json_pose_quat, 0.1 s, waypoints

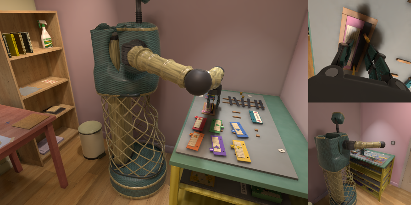R 599 -86 47, 0 0 -100, 100 -10 0, 44. Base. Camera 470 -1342 632, -20 88 -43, 97 23 0
{"arm": {"position": [0.599, -0.086, 0.047], "rotation": [0.000, 0.741, 0.672, 0.003], "gripper": 0.044}, "base": [0.000, 0.000, 0.000]}

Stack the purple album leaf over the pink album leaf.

{"arm": {"position": [0.598, -0.086, 0.047]}}
